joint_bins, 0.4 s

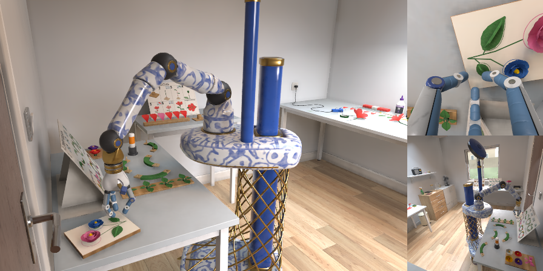R joints -51 60 3 79 -4 41 49, 392 441 38, 0 0 -100, 99 12 1, 30, tips 0 -23 147, 20 12 147, -20 11 147. Torso joints 594. Base. Camera 30 1330 595, 7 -95 -30, -100 -7 0

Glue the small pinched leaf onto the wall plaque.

128 126 128 128 128 130 128 54 128 128 128 128 128 128 128 128 128 128 128 128 128
